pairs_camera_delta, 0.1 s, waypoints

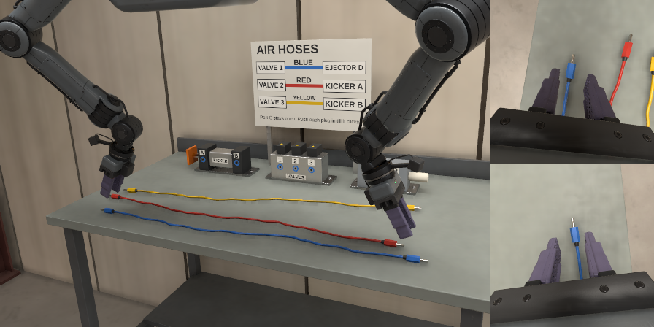R 357 143 1097, 46 89 7, -44 29 -85, 36. L -399 77 1465, -35 82 46, 43 -30 85, 36. Base. Camera 1420, -6 -95 -30

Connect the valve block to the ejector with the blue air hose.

R: position x=+12 y=+44 z=+8 rotation rx=+0.9 ry=+0.3 rz=+0.0 | L: position x=-6 y=+42 z=+17 rotation rx=+0.0 ry=+0.0 rz=-0.1 | base forward=+0 left=+0 turn_left=+0.0
